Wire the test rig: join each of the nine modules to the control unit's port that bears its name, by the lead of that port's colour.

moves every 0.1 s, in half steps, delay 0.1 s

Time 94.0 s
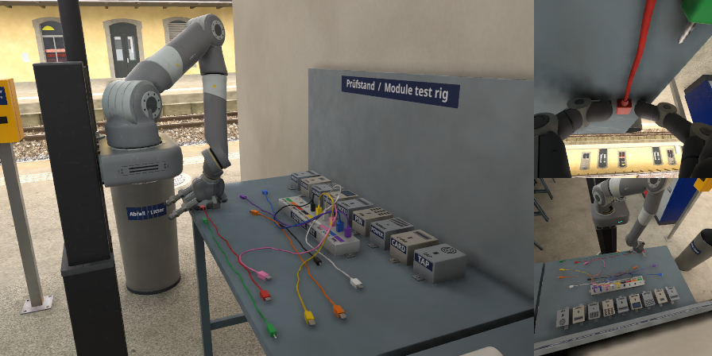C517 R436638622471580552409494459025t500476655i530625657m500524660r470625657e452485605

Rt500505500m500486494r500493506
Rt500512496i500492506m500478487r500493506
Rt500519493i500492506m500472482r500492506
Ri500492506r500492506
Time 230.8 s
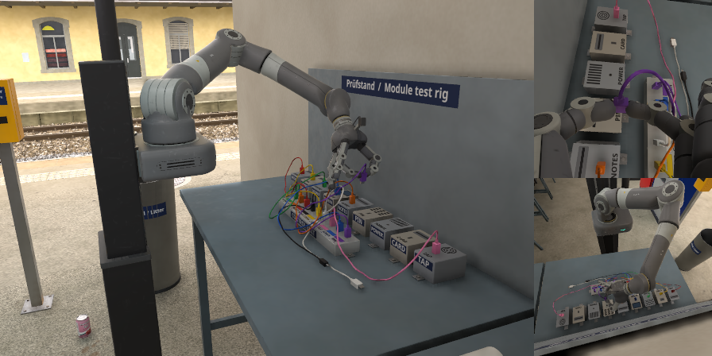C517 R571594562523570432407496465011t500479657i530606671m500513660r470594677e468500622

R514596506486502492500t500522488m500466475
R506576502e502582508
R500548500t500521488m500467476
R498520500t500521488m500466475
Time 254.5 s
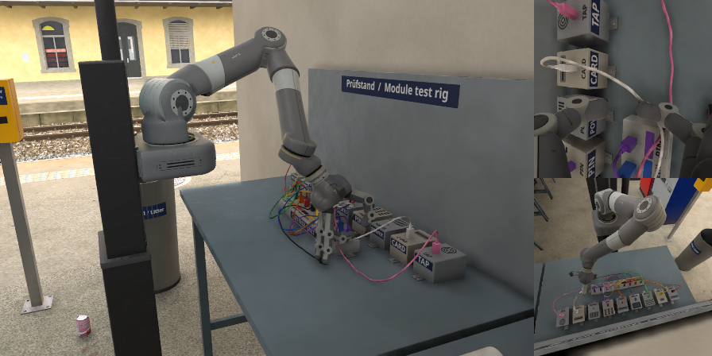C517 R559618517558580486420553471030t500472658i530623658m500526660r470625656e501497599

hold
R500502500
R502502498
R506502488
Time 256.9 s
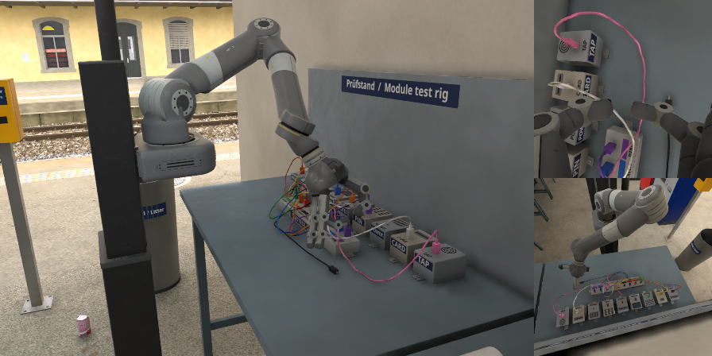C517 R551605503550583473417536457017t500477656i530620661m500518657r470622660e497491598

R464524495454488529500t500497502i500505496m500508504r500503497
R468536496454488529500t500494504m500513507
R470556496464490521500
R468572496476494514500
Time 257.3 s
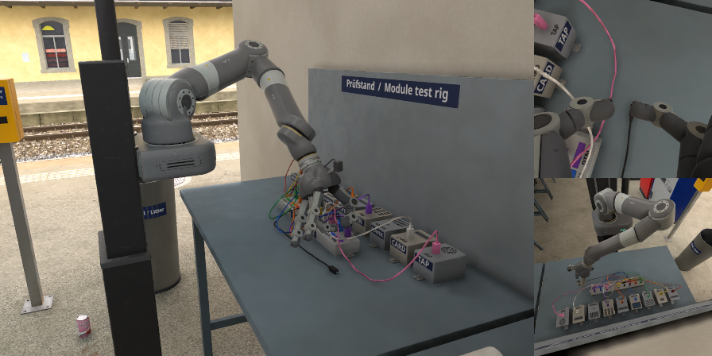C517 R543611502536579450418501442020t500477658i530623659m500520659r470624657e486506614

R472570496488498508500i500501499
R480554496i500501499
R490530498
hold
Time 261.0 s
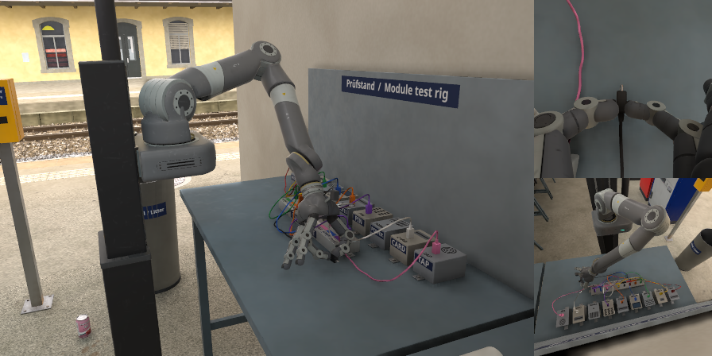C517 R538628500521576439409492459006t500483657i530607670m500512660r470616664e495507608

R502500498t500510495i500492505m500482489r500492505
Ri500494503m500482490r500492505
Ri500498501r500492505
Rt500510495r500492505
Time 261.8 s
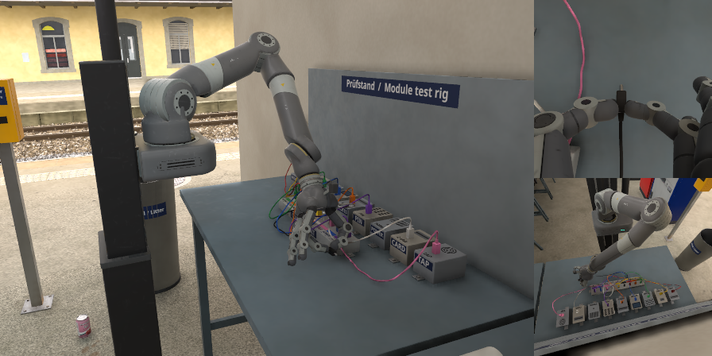C517 R536622501520580443410492458006t500482657i530597675m500512660r470597675e495501606

R484444504522498508500t500513493m500478486e495388428
R486444506522498508500t500516491m500474482e485404438
R496442514528498510500t500518489m500471479e477432464
R506436526534498512500t500520488m500468476e472450478
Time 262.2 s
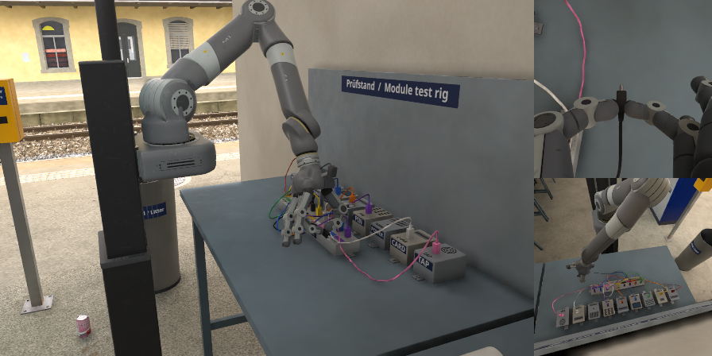C517 R533610502516589458411495455006t500482657i530595676m500512660r470595676e493478593

R513432536536498515500t500521487m500466474e476454474
R533436546542498519500e495460458
R553442555548498523500e521472438
R571458555550500525500e547488423
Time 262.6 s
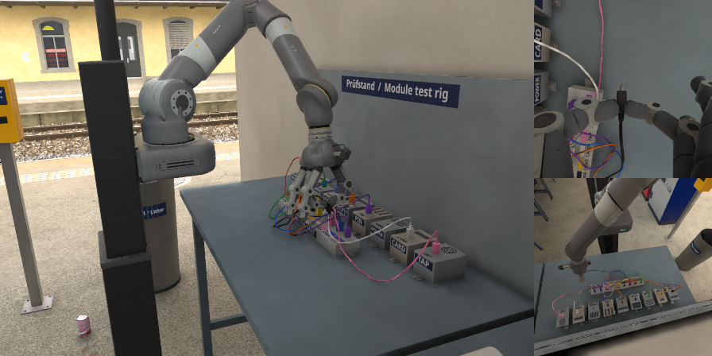C517 R537596512506599487412499453006t500483657i530595676m500512660r470595676e488467586

R581474553550502527500
R585488549548502525500
R585500543546504523500
R585510543546506523500
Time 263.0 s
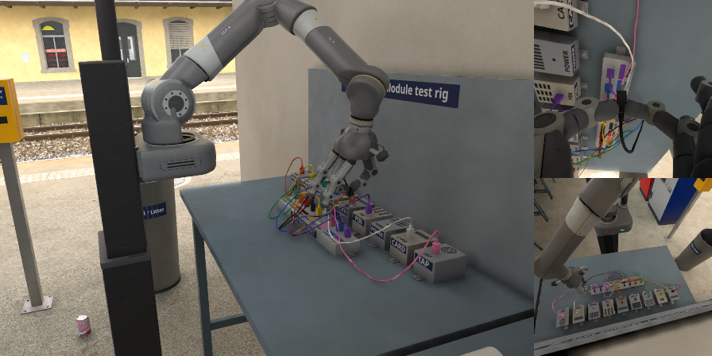C517 R554591524487597521411498454006t500483657i530595676m500512660r470595676e501468568

R589516543546506523500
R587522541546508521500
R579534539542510519500
R573544537540510517500
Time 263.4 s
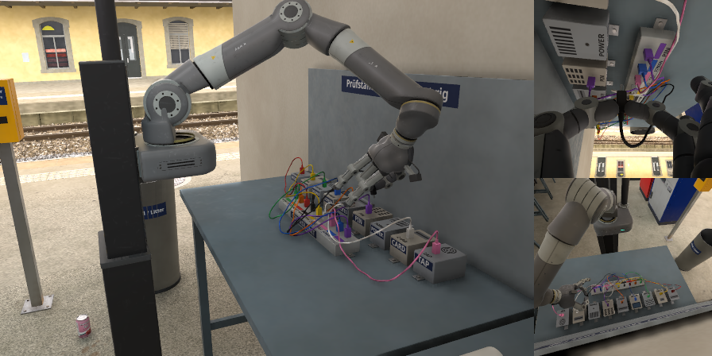C517 R572594533473582551410496458006t500483657i530595676m500512660r470595676e518483546

R560562533532508512500
R542584523522506506500
R524584516514504502500
R510566510
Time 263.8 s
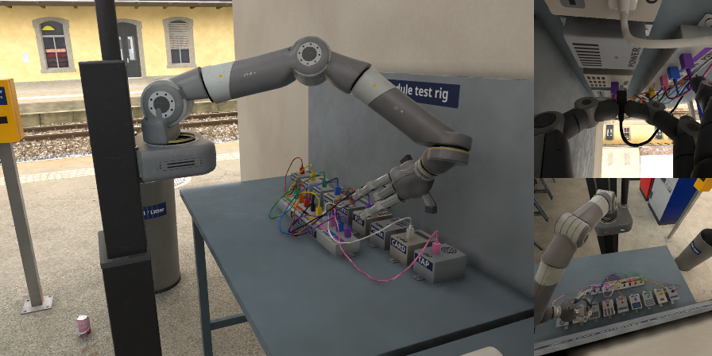C517 R583608539468568566408496460006t500483657i530595676m500512660r470595676e527507529

R504538506
R500516502m500467474r500499500
Rt500517490i500497501m500471479r500497501
Rt500514492i500493503m500475484r500492503
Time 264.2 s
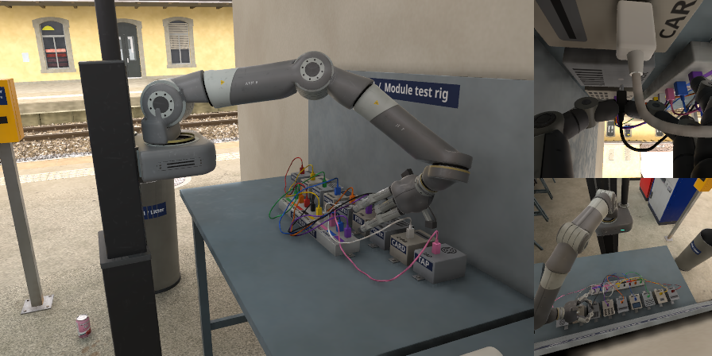C517 R584615539469567567408497461006t500483657i530595676m500512660r470595676e529516527

Rt500511494i500493503m500480488
R500502502500502500500t500510495i500498501m500482489r500498501
R502504502i500502499r500503499
R502508502
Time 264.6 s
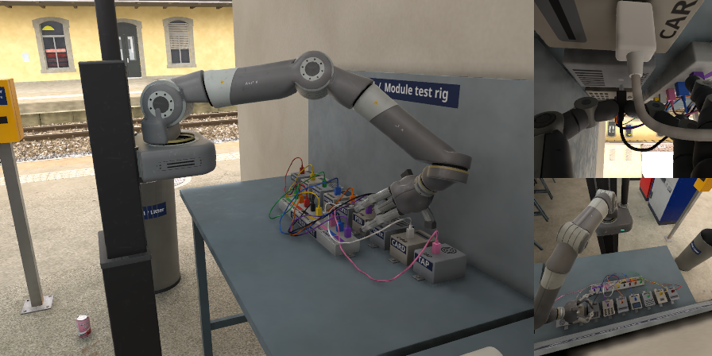C517 R584615540470567568408497462006t500482657i530589679m500512661r470589678e529516527

R500510502i500504498r500504499
R500508500
R500506500
R500508500
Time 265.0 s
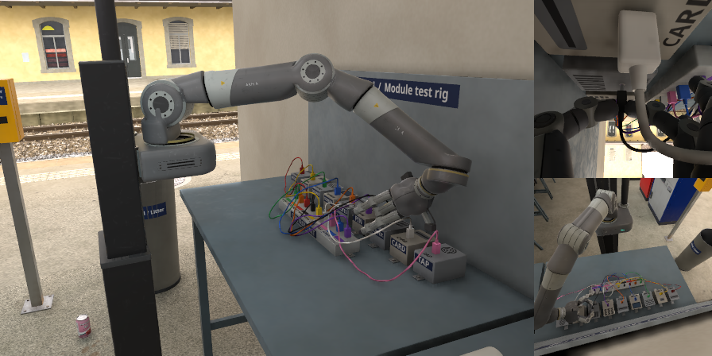C517 R584617540470567568408497462006t500482657i530592677m500512660r470593677e529517527

R500510500
R500508500t500512494i500501500m500479488r500501499
Rt500514492m500476485
Rt500516491i500501500m500473482
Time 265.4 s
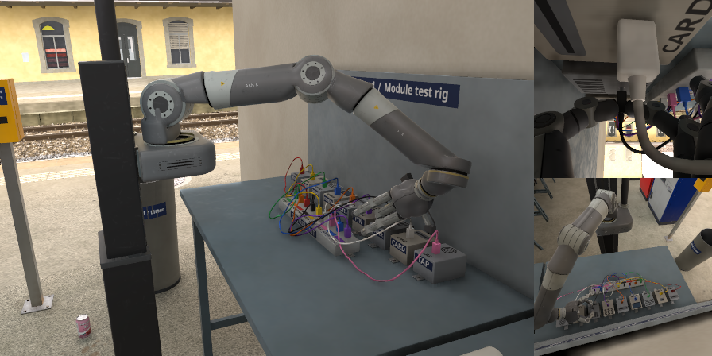C517 R584618540470567568408497462006t500482657i530594676m500512660r470594677e529518526

Rt500518489m500470479
Rt500521487m500467474
R500508502m500466474
R500512502
R500514502
R500518502
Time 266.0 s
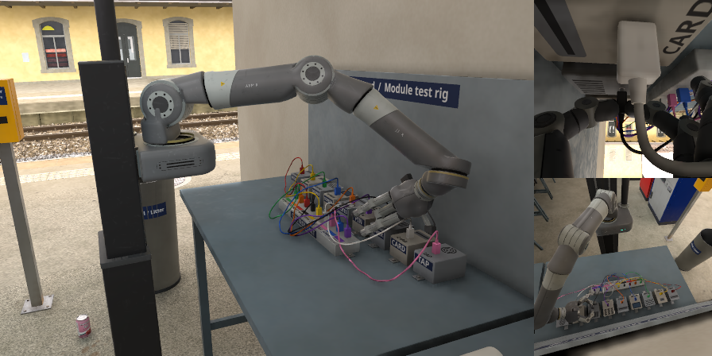C517 R584618540470567568408497462006t500483657i530595676m500512660r470594676e529519526

R500522502
R500520502
R498518502
hold
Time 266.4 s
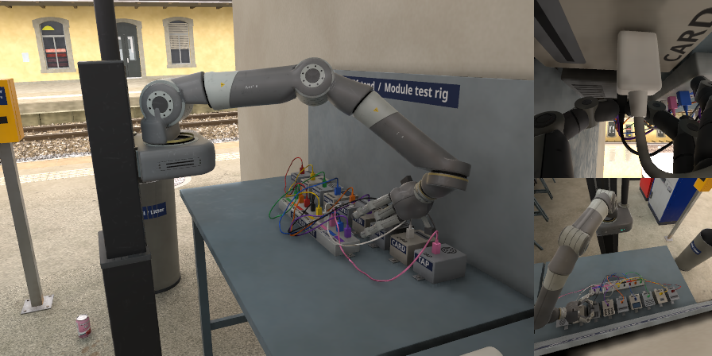C517 R584620540470567568408497462006t500483657i530595676m500512660r470594676e529520526

hold
R500508502t500520488i500501500m500467476r500501500
R500498502t500509496i500510495m500482490r500511495
R500496502t500488507i500517491m500510505r500517491
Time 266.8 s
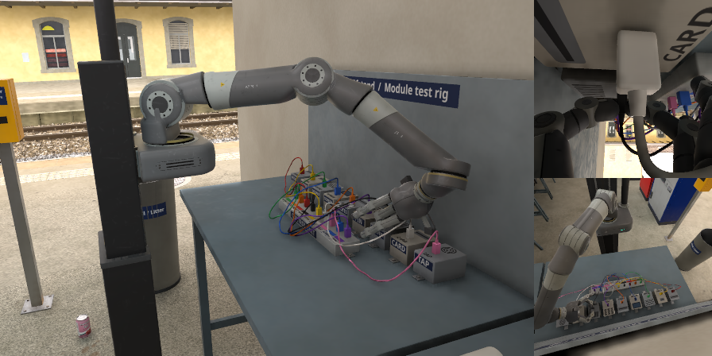C517 R584620540470567567408497462006t500483657i530595676m500512660r470595676e529520526

Rt500476509i500521487m500527508r500525484
Rt500473508i500518488m500531508r500521485
R498498502t500481504i500514489m500523505
R502478492t500492501i500509493m500509501r500506495
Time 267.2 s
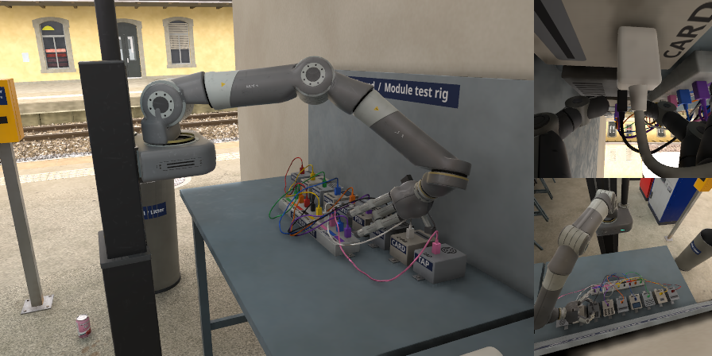C517 R584619540470567568408497462044t500466665i530616664m500533668r470619662e529519526

R506454482m500501500
R508424480
R504404484
R496390486
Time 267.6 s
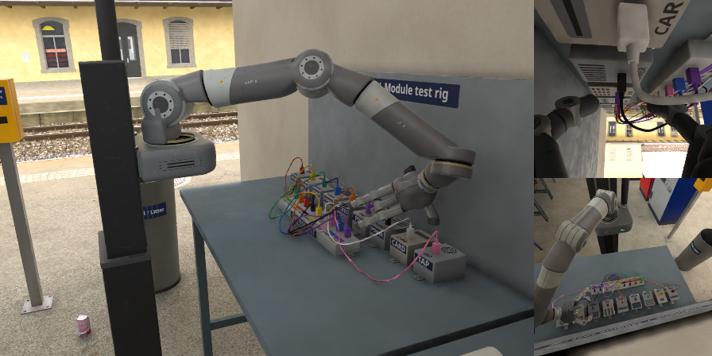C517 R585609537470567568408497462061t500457667i530624657m500541669r470625657e528513525

R484386480t500499500
R463400461496500498500t500500501
R439424441490500496500
R421448429486500494500
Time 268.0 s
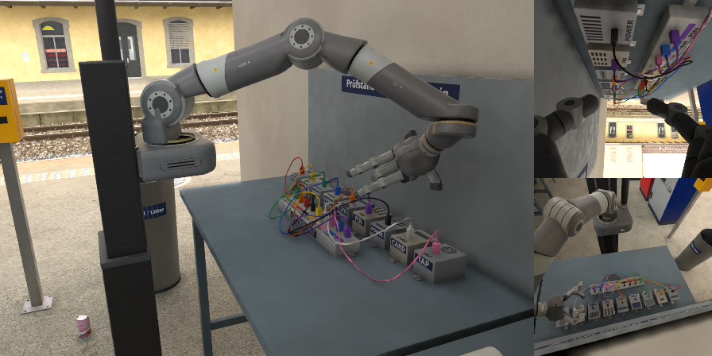C517 R581586531471569567407497463061t500457667i530624657m500541669r470625657e522494525

R411466425480500492500
R407476421476500492500
R409480421474500492500e459438543
R409482421472500490500
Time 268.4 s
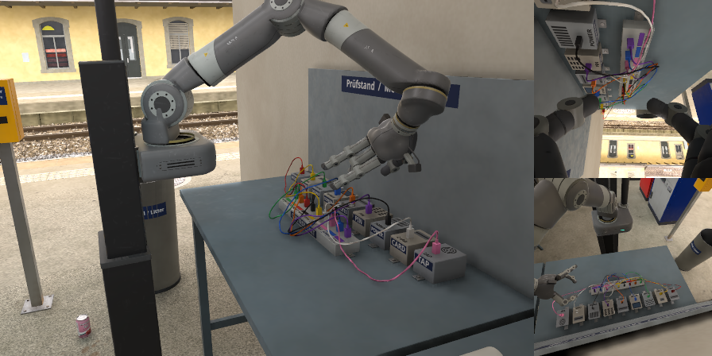C517 R563577515477579557407499464060t500457667i530624657m500541669r470625657e512474531

R409480421472498490500
R407480421472500490500
R409482421474500492500
R415482425476500494500
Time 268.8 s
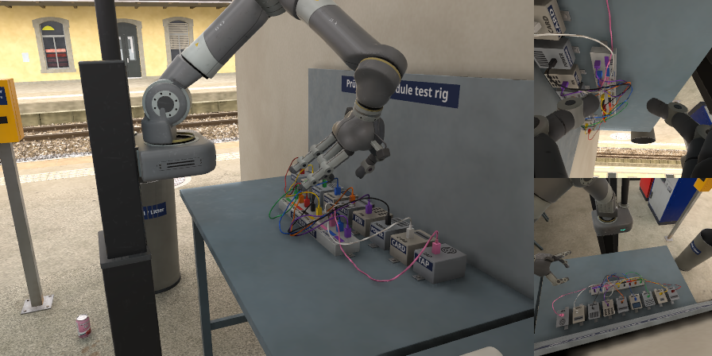C517 R543573497485590540406500465060t500457667i530624657m500541669r470625657e502462539

R423484429478500494500
R439488445484500496500
R457492461488500498500
R478496480
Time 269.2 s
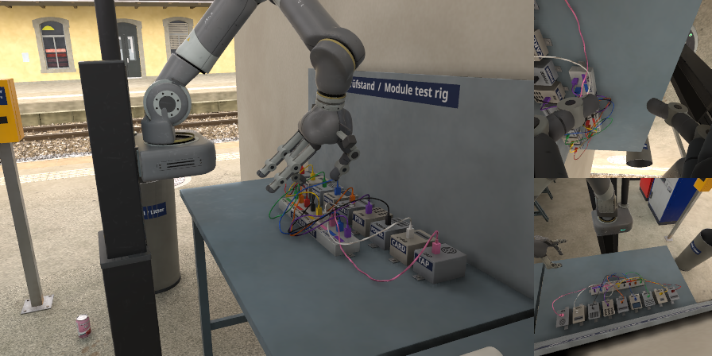C517 R527570483490596528406501466060t500457667i530624657m500541669r470625657e494454540

R494500494
hold
hold
hold
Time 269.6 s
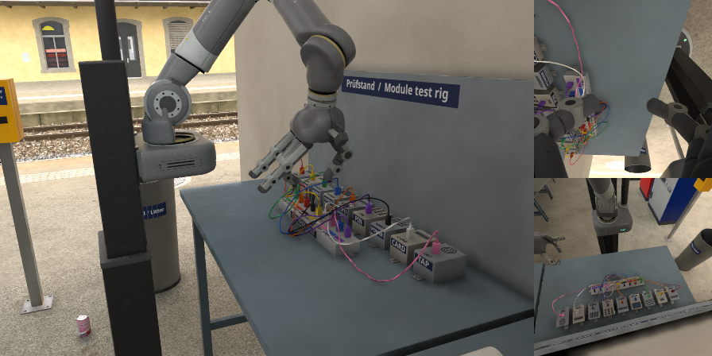C517 R523569480491597525406500466060t500457667i530624657m500541669r470625657e492453541

hold
hold
hold
hold
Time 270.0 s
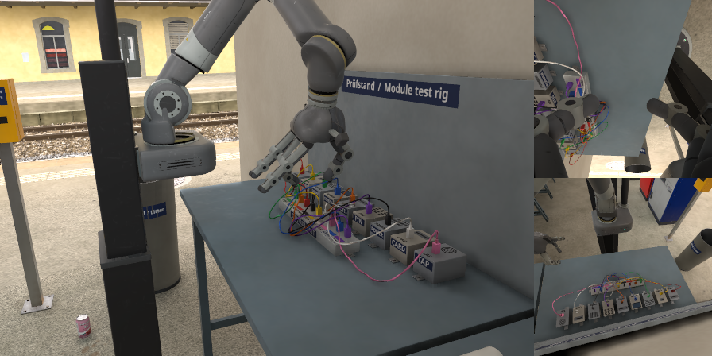C517 R523569480491597524406500466060t500457667i530624657m500541669r470625657e493454541

hold
hold
hold
hold
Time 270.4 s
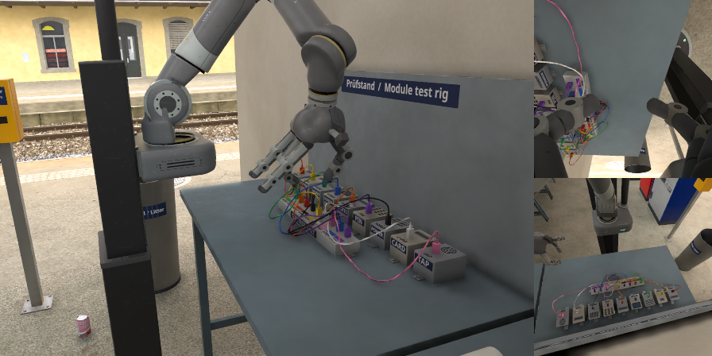C517 R523569480491597524406500466060t500457667i530624657m500541669r470625657e493454541

done
